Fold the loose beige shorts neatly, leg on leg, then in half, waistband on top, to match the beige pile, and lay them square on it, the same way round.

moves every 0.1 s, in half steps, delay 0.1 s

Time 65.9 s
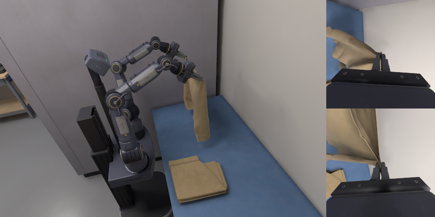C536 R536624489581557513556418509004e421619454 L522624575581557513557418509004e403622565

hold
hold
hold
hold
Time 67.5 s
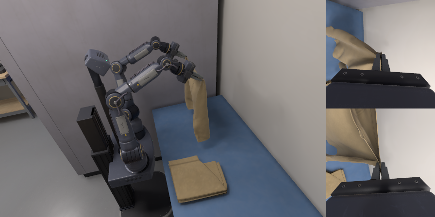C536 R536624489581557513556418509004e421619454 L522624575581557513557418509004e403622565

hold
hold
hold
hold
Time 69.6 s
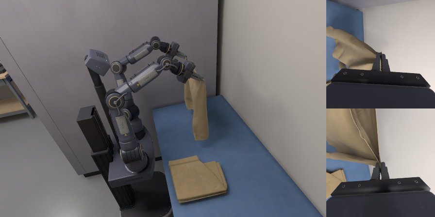C536 R536624489581557514556418509004e421619454 L522624575581557513557418509004e403622565

R564514509501500490500 L562514511503500491500
R579518510501500487500 L577518513503500489500
R586520512503500486500 L585520513503498486500
R588520513504500484500 L586520514503498483500e562496477
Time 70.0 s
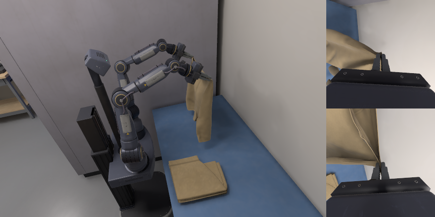C536 R550628492585551514551414509004e428620458 L536628578584552513551415508004e410621562

R588518513504500484500 L586516514503500483500
R594518513504500484500 L591516516504500484500
R601516514503500483500e581532537 L598516517504500484500
R608518516501500484500e592542537 L606516517504500484500
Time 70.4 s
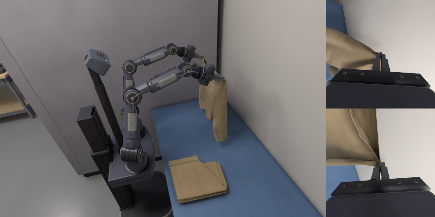C536 R569632495589542515542409507004e441623464 L555632581589543515542410507004e425621558

R609518517503500486500e598548531 L609514520504500484500
R599516513504500484500 L599514516501498484500
R577518510504500484500 L578516512501498484500
R551524505503500486500 L550524506503500486500
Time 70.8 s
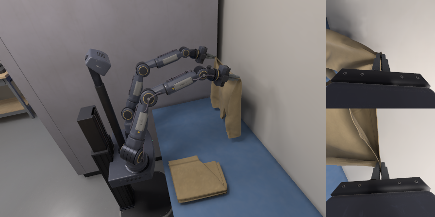C536 R591636498593533515533406506004e460632471 L577636584593534515533406506004e445628557

R508538500501500493500 L506536500501500493500
R470554493500500503500 L467552493500500503500
R438560487499500510500 L439560488500500508500
R429564484497500511500 L429564487497500511500
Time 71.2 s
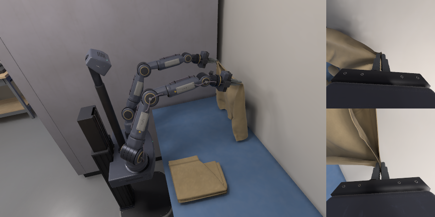C536 R591645498594532515531405505004e461633472 L577645584594532515531405505004e446629558

R426568484499500513500 L426566487497500514500
R429562484499500513500 L429562487497500514500
R429558484497502514500 L431560485499500513500
R428560485497502514500 L428560485497498514500
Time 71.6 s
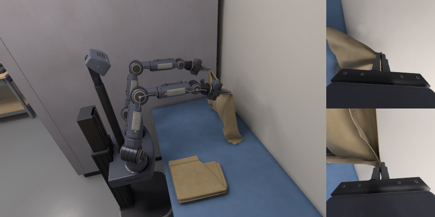C536 R576659496590540515540408506004e448627470 L562659582590541514540409507004e434624558

R431558485499500513500e453488499 L428558488497498514500
R429560484499500513500e456490496 L428560485497500514500
R431560485496500513500e458492495 L431560485499500513500
R429562484496500513500e459494493 L429562487499500513500
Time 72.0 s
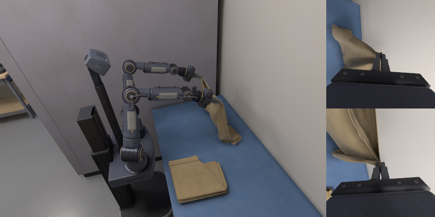C536 R561672493586549514548413508004e438624470 L547672579586549514548413508003e424621558

R431560485497500514500 L429560487499500513500
R428564485497500514500 L429562487497500514500
R429564484497502514500 L429562487497500514500
R431562485497502514500 L431562488497498514500
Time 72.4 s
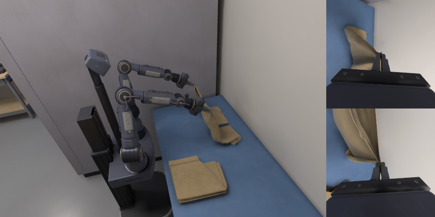C536 R547685491581557514556418509004e429623468 L533685577581557513556418509003e415620559

R431564485497500514500 L429564487497498517500
R431564485497500517500 L431562485497500517500
R431564485497500517500 L429564487497500517500
R432562487497500517500 L429564487497500517500
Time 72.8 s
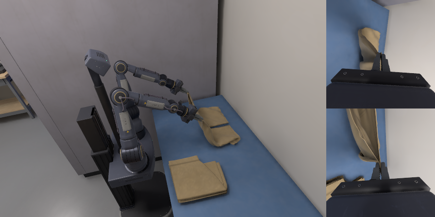C536 R533699489575565512565424510004e423622467 L519699575575565512565424510003e408620561

R431564485497500517500 L429564487497500517500
R435560487497500517500 L436558488497500517500
R456538491 L457538492
R483514495499500504500 L483512495
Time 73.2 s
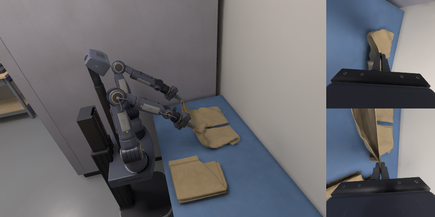C536 R519712487567574511573432512004e419622466 L505712573567574511573433512003e403622565

hold
R500498497
hold
R490508496500500503500 L489506497500498503500
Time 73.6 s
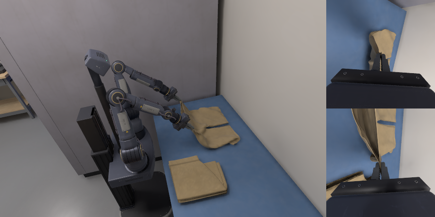C536 R519713486566574511573433512004e419622466 L504712572566574511573433512003e403622565

R463532492499500510500 L462532493497498511500
R439554488497500517500 L440554489497500517500
R428564485496500521500 L429566487497500520500
R428568485496500521500 L428566485497500523500
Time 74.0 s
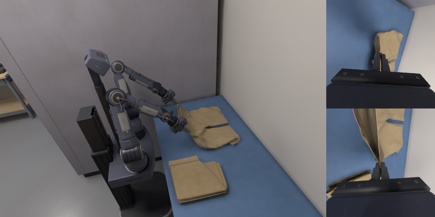C536 R510721485560580510579440513004e418622465 L496720571560580510579439513003e402623566

R429568484496500521500 L428566485497500523500
R431564485496500521500 L429564487496500521500
R429564484496500521500 L428564485496500521500
R428566485497500520500 L428564485496500521500
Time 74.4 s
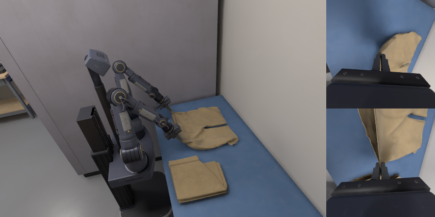C536 R494736482546589507587454514004e421622466 L480736569545589507588454514003e407621562

R428566485496500521500 L428566485497500520500
R428564485496500521500 L429564487497500520500
R431562485496500521500 L429562487496500521500
R432558487497500520500 L432556487496500521500
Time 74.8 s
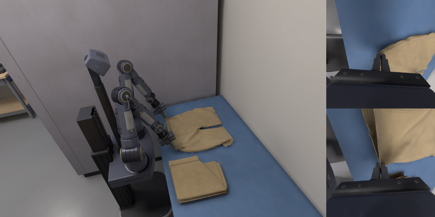C536 R481748480534594505593465515004e426623468 L467748566534594506593466515003e416620559

R445546488499500516500 L445544488497500517500
R462528491500500511500 L463528492499500510500
R482512496 L480512495
R491502497500500503500
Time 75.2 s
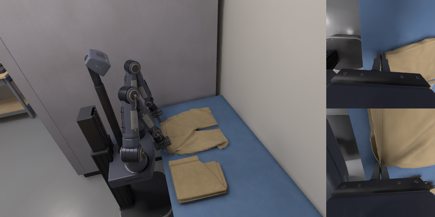C536 R472757479525597504596475515004e435625471 L457756565524597504596475516004e428622559

R497500497
hold
hold
R499498499499500501510 L499502501500500503510
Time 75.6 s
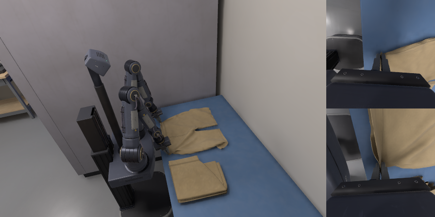C536 R471757478524597504596475515004e436625471 L457756565524597504596475516004e429623559

hold
R499500499 L499500499500500500500
hold
hold
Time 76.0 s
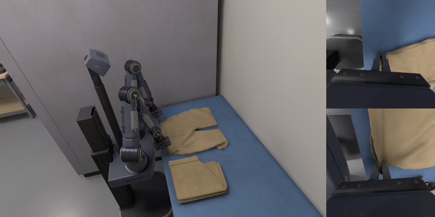C536 R471757478524597504596476515014e435625471 L457757565524597504596476516014e429623559

hold
R499498499500500500512 L499498499500500500512
R496498499 L496498499
R496500499501500499504 L494498500500500500504
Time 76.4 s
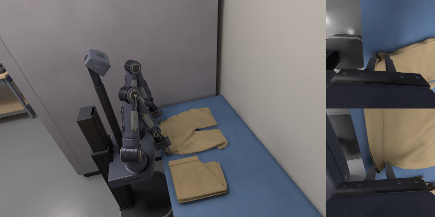C536 R471757478524597503596476515026e435625471 L457757565524597504596476516026e429623559

R494500497 L494500497
R494496497 L494496497
R496488499 L497488497
R499478499 L497478500
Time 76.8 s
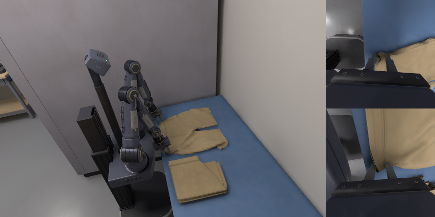C536 R470756478524597504596476515030e434625471 L456756565524597504596476516030e428623559

R499466499e452486475 L499464499
R499454499e435484467 L500452497
R501442501e427484457 L503442497
R506438500e433488454 L506440500e347542583
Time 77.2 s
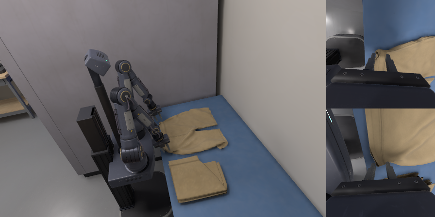C536 R470747478524597504596476515030e421621463 L456747564524597503596476515030e404622564

R503458500e457494469 L503460503e406538559
R501486499e484500490 L501484501e471514516
Re497502503
hold
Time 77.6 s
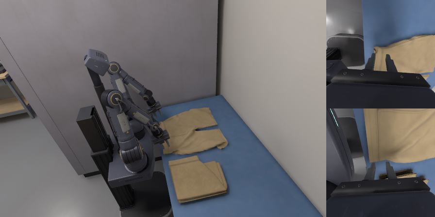C536 R471742478524597504596476515030e416620460 L457742565524597504596476516030e392627572

hold
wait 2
R501500499
L500500497
R501500499
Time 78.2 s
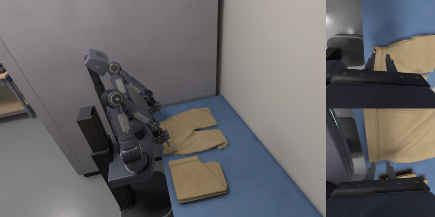C536 R471742479524597504596476515030e416620460 L457742565524597504596476516030e392626572

hold
hold
hold
R501498499501506501500 L517490491503506500500
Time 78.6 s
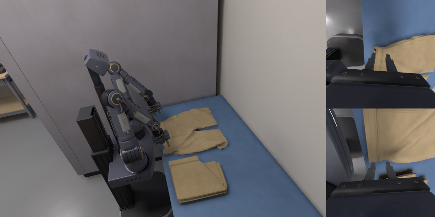C536 R471742479524597504596476515030e416620460 L457742565524597504596476516030e392626572

R504498499501514504504 L535482484506514500504
R507498496503526506500 L559472474507522498500
R507498496504534507506 L573468465508528497507
R507496496507536507500 L582466459508532497500
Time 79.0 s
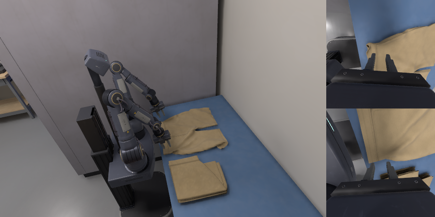C536 R472742478522598502598478502036e417621461 L466738561525597505597475504031e398624569

R508498497507536507503 L583466458510532498500
R507498498504536507500 L581470457510532498500
R506498497504536507500e499508524 L581472454508532497505
R504498499504536507500 L580476455508532497500
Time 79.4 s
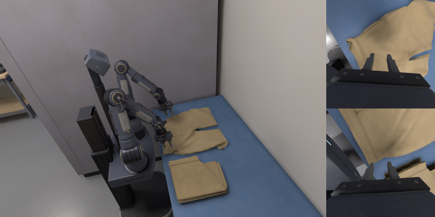C536 R474741478517599501596484476039e418622464 L483732552527596506595475480042e411619557

R503500497506536508505 L580480452508532497500
R501500499506538508500 L580486449510532498500
R501498499506536506500 L579488448510530498505
R499498499504532504500 L579492448508530497500
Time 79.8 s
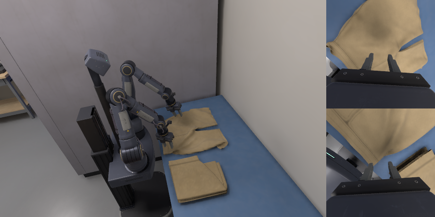C536 R475741478512599501586490451044e418623468 L500728542529596506587476457047e424619547

R497500497503530506503 L579496448508530497500
R497500497501528504500 L577498447510528498500
R499500499501528504500e493512521 L578500442511528497503
R497502500501526504500 L577500441511528497500
